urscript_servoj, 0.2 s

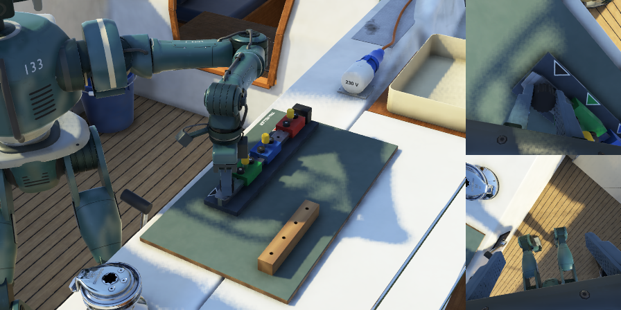R joints 147 10 -124 67 -33 99 -136, 449 -72 344, 0 0 -100, 0 -100 0, 110. L joints 39 85 -30 118 91 -100 -77, 350 401 63, 0 0 -100, -95 31 0, 28. Torso joints 254. Base. Camera 1438 111 956, -78 22 -59, 29 96 -3
servoj([2.5599, 0.1781, -2.1631, 1.1700, -0.5760, 1.7223, -2.3789]) # right
rq_move(0) # right
servoj([0.6728, 1.4808, -0.5194, 2.0596, 1.5857, -1.7420, -1.3399]) # left
rq_move(190) # left
set_torso([0.254])
set_base([0.000, 0.000, 0.0000])

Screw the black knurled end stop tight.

servoj([0.6615, 1.4926, -0.5132, 2.0690, 1.5846, -1.7245, -1.8808]) # left
rq_move(213) # left
set_base([0.000, 0.000, 0.0001])
